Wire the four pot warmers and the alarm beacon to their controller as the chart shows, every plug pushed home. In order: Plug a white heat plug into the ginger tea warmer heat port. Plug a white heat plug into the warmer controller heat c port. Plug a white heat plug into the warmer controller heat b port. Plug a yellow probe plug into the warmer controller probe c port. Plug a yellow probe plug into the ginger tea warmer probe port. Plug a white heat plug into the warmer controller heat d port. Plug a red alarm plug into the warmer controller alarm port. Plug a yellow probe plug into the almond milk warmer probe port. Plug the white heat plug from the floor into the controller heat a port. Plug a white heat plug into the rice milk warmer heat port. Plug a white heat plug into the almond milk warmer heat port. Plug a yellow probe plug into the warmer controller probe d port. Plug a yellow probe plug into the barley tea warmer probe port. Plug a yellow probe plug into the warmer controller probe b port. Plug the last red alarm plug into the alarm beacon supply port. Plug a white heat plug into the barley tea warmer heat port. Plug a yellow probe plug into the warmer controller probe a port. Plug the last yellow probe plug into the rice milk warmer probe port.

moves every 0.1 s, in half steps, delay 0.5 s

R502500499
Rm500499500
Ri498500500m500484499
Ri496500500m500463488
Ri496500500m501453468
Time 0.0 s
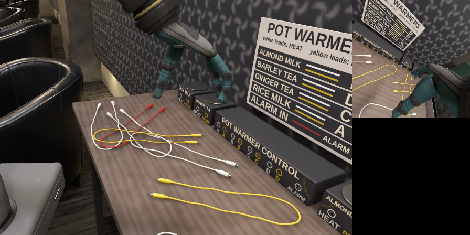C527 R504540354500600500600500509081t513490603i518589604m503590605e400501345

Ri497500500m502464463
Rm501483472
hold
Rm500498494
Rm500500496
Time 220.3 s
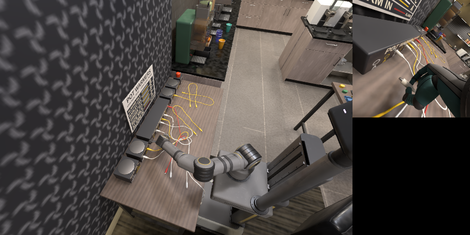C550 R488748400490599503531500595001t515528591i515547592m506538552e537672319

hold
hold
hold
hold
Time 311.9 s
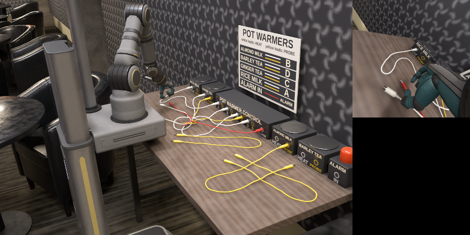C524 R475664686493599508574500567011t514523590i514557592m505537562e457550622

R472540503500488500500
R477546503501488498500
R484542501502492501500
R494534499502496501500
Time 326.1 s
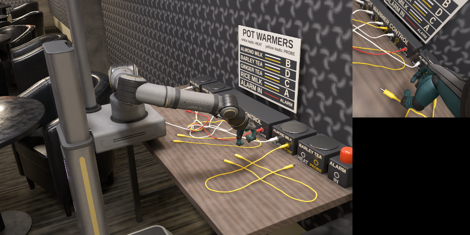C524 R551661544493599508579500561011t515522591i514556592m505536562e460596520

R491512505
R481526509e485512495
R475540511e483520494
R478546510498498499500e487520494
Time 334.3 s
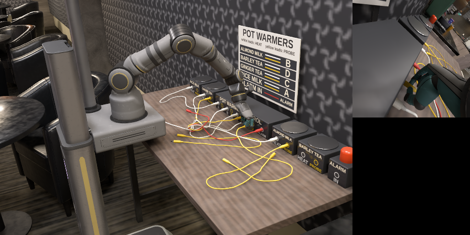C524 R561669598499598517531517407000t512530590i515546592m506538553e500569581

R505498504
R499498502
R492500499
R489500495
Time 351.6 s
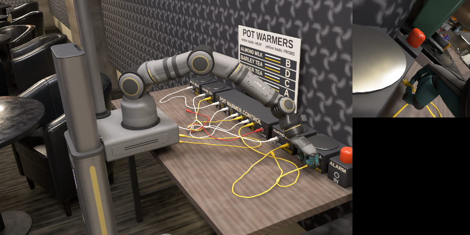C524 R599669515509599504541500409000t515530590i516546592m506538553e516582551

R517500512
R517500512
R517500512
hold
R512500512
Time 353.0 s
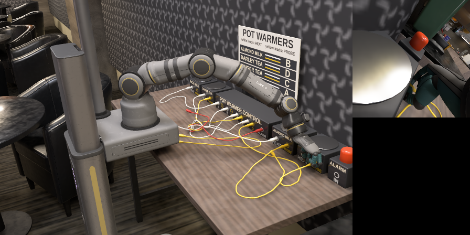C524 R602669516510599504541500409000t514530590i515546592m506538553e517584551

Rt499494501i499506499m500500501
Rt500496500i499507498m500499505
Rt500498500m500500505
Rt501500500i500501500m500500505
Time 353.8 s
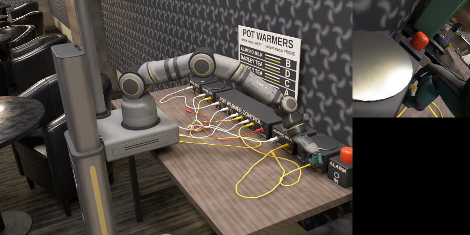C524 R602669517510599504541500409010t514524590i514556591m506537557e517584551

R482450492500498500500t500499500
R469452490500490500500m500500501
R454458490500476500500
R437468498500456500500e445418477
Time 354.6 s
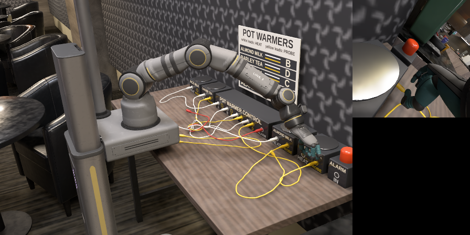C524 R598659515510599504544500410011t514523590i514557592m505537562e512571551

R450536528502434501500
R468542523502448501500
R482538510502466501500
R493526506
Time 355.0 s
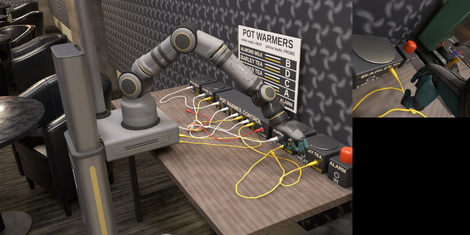C524 R582655518507599508578500437011t514523590i514557592m506537562e500558546

R499512502500494500500
hold
hold
hold
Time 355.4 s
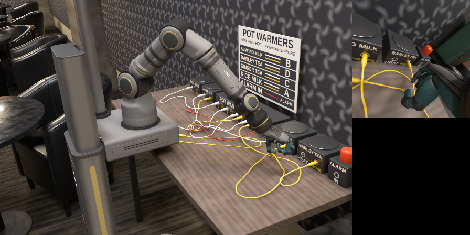C524 R575662522503599510595500468011t514523590i514557592m506537562e495559536

R502510514500498500500
R505522528500494500500
R507536538500490500500
R507544532500490500500
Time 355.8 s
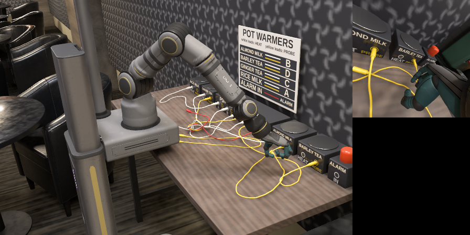C524 R575664522503599510595500470011t514523590i514557592m506537562e496560535

R504546520500492500500
R502540510
R501528503
R500518500
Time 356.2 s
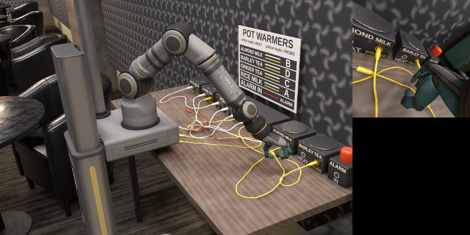C524 R575667526503599510596500473011t514523590i514557592m506537562e500561540

R495508491
R485504484
R474504471
R464502457
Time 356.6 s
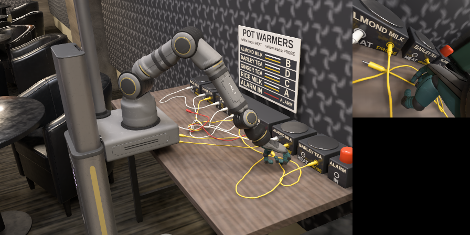C524 R576675529502599510597500477011t514523590i514557592m506537562e506565544

R459502451i499500502
R458502448
R458504448
R456504447i499501501
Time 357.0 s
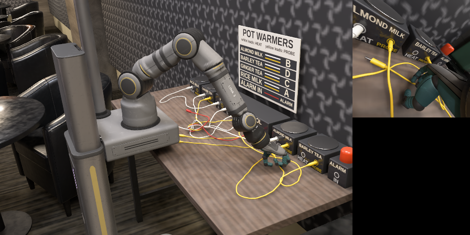C524 R574675526503599510597500477011t514523590i515556591m506537562e505565543

R455504449e482500477
R457504450e485500480
R464504457
R472502465
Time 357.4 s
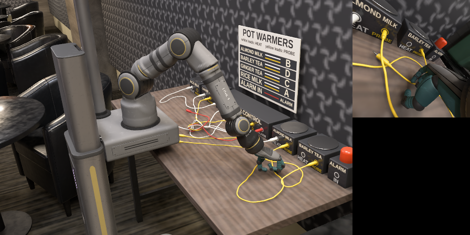C524 R567675517503599510597499477011t514523590i514555591m506537562e502564538

R482494481i499501502
R493482492502502501500
R507462508502508501500
R522448523500514500500i500500499
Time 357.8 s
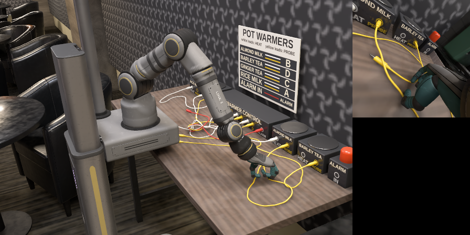C524 R559675508503599510597499477011t514523590i514556591m506537562e498564534

R539448544500518500500
R551460556500518500500i500499499
R552476554500514500500
R542486543500508500500
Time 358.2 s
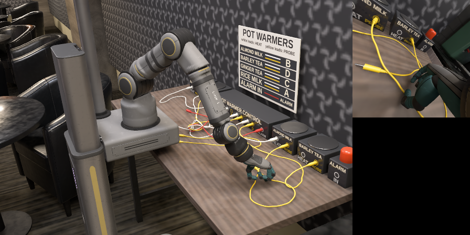C524 R558672506503599511597500475012t514523590i514557593m506537562e496562534

R524494524500504500500
R510498511
hold
hold
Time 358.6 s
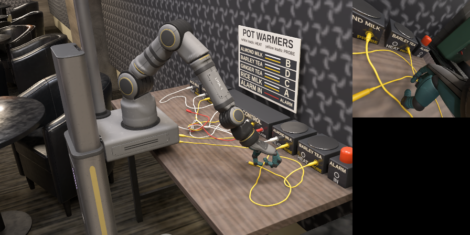C524 R567664516504599510593500464011t514523590i514556592m506537562e497557541

hold
R499478502500496500500
R501456503500490500500e462480476
R500446504498470499500e467478491
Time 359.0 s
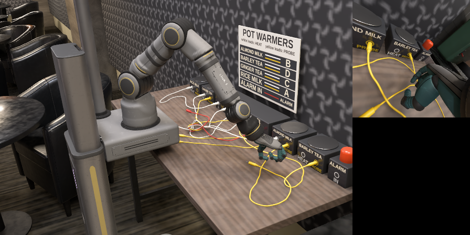C524 R569664518504599510593500463011t514523590i514556592m506537562e498557543

R496456509498450499500e485486504
R490474517499436502500e498496504
R487488523501430503500e502506495
R487498525501430503500e508514488
R486504526500430500500e511518485
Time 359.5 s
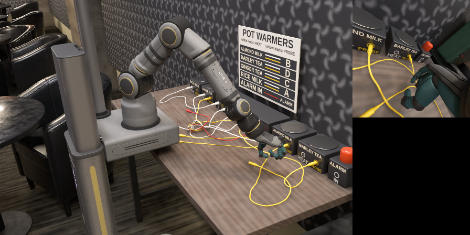C524 R569657519504599510595499470011t514523590i514556592m506537562e493554541

R487510529500430500500e515520482
R485518533500432500500e517526481
R486528531500434500500
R488536527500440500500
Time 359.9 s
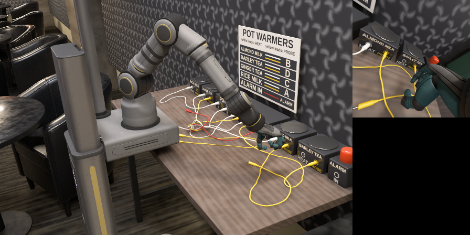C524 R567654522499599510600500507011t514523590i514556592m506537562e493554540

R491538520500454500500
R495532511502470501500
R498520505502484501500
hold
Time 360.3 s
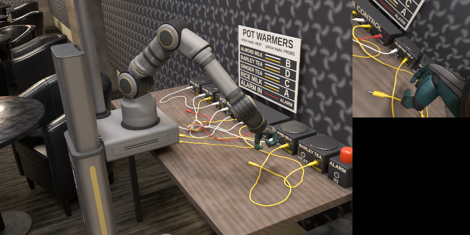C524 R564657528495600508584500554011t514523590i514556592m506537562e496559537

hold
hold
R489512504498500499500
R478524505498498499500
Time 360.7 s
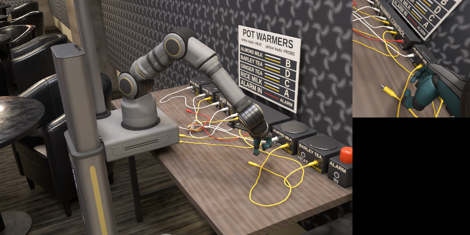C524 R562663530493599507569500572011t514523590i514556592m506537562e500564535

R471538506500496500500
R473546507500494500500
R482546505
R492536503
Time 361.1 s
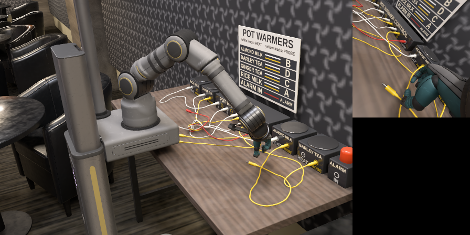C524 R562664530493599507569500573011t514523590i514556592m506537562e500565535

R500524500
R500516500
hold
hold
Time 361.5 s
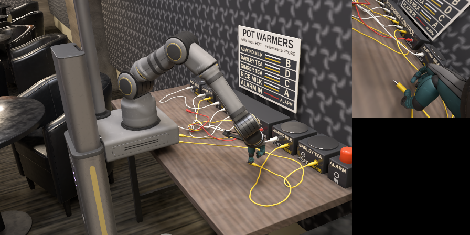C524 R557673532493600507567500575011t514523590i514556592m506537562e500567533

hold
Rt500505500i501494500
hold
Ri501494500
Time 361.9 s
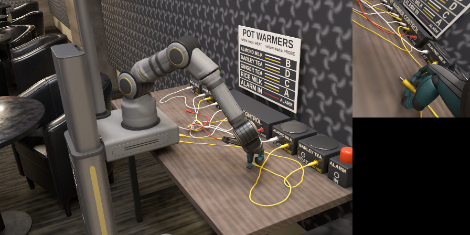C524 R557676532493600507567500575011t514523590i514556592m506537562e501569532

Ri500494500
Rt500501500i500494500
Rt500501500i500496500
Rt500499499i500498498
Rt501502498i501497497m500500498
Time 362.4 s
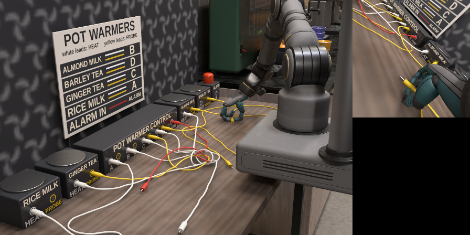C519 R547633620499600490400500508004t514527591i515551592m506537562e580527575

Rt501505497i501495496m500500497
hold
Rt501506498i501494498m500500497
hold
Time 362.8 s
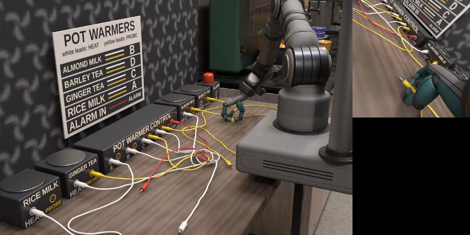C519 R547633620499600490400500508003t514526591i515547592m506537562e580527575

Rm500500497
Rt500506498
hold
Rm500500498
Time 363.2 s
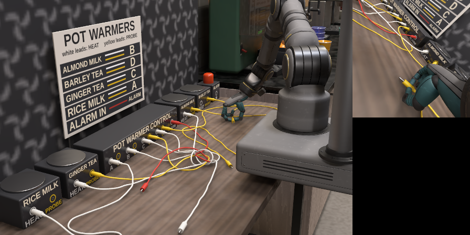C519 R547633620499600490400500508001t515527590i516546591m506537559e580527575

R498496501t501510495i502491494m500500498e506498499
R498488501t502516491i503486490m500500498
R496472500i503485490m500501498
R488454499t503516492
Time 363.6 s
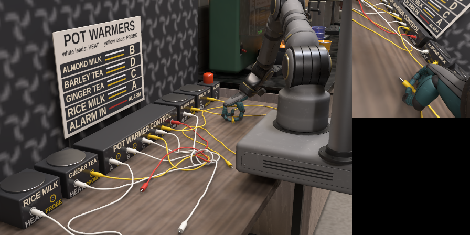C519 R547633620499600490400500508001t514528590i516546592m506537556e580527575

R476442493499514498500i503484490
R456440483498536496500m500500499
R442446468497556495500
R430456456497564495500
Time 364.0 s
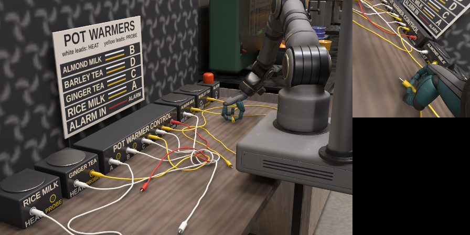C519 R547630620499600490400500508000t514529589i516545591m506538554e581526574

R427466446497566495500e482442437
R425476438497566495500
R432482437497560495500
R442488440498548496500
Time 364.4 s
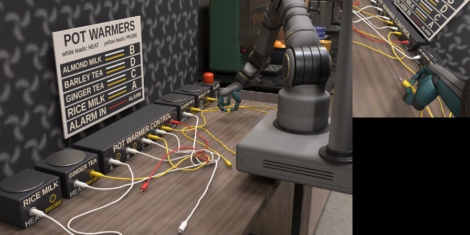C519 R539620616499599489405502532000t515529590i516545592m506538553e577516567

R453492446498538496500
R459496449496534497500
R454496450496534497500
R452494449499536498500
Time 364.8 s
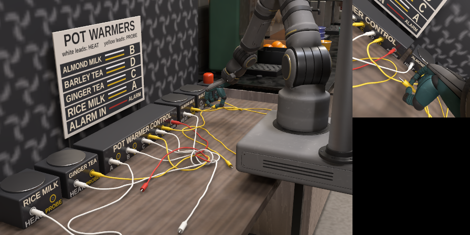C519 R527616606498599489423505564000t515529590i516545592m506538553e574506556

R452494449499536498500
R452494444499536498500
R450496441497536499500
R448496437497538499500
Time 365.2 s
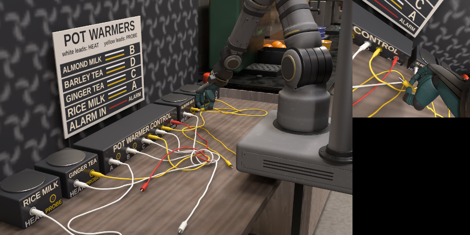C519 R517615595497599487443509582000t515529590i516545592m506538553e564502546

R442498427497542499500
R434500413497548499500
R429504399497552499500
R430508392497554499500
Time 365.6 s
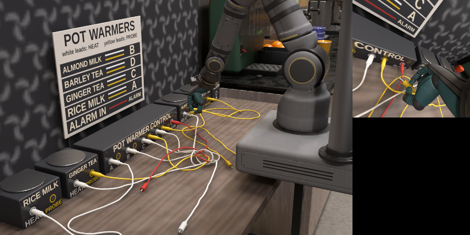C519 R509614584494599486464511593000t515529590i516545592m506538553e551502531

R434512390496554500500
R440516389496554500500
R452522392494554501500
R469528396494552501500
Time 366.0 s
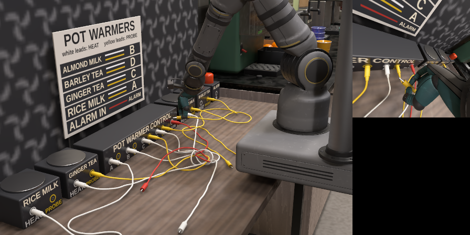C519 R498614571491599486490513599000t515529590i516545592m506538553e541507510

R487530418496544500500
R503528446497532499500
R509520475498518501500
R507510492498508501500
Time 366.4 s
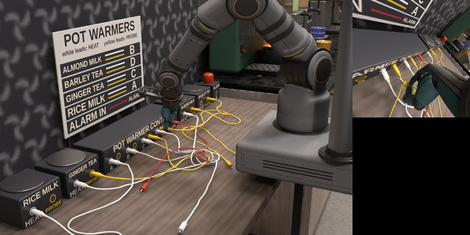C519 R486618548485598488529516594000t515529590i516545592m506538553e537516494

hold
hold
hold
R501498502
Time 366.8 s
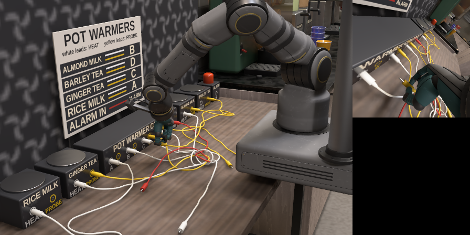C519 R486622538483598490546517587000t515529590i516545592m506538553e536522488

hold
hold
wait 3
R488506511499502498500
R474512519
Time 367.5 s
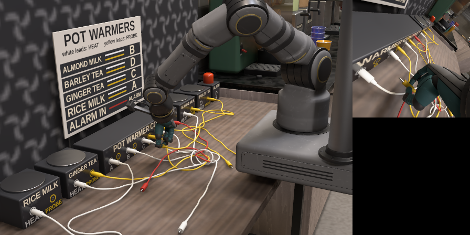C519 R486623538483598490547517587000t515529590i516545592m506538553e536521488

R457520530498504496500
R448520535498506496500
R449516532496506497500
R457508526497504499500
R471502518
R480500513500500500500
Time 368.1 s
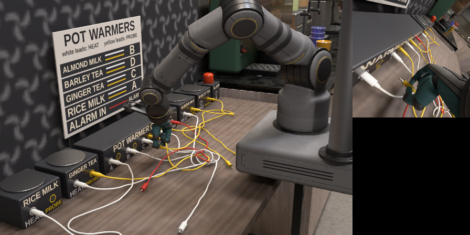C519 R481625541484598489549517586000t515529590i516545592m506538553e532525490

R487500509
R490498507
R494498506
R493498504
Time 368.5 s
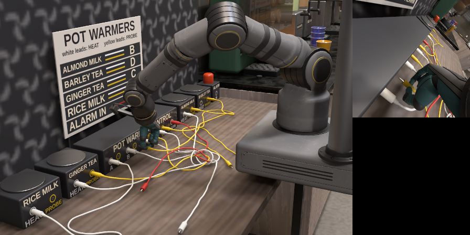C519 R474627545485598488551518584000t515529590i516545592m506538553e526531495

hold
hold
hold
R491500505
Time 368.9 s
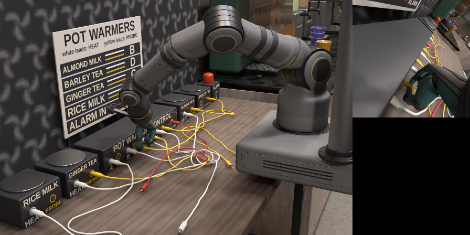C519 R472627546486598488551517584000t514529590i516545592m506538553e524532496

R486500508
R482500510
R483498507
R483498507
R481498508t506516491i504484488
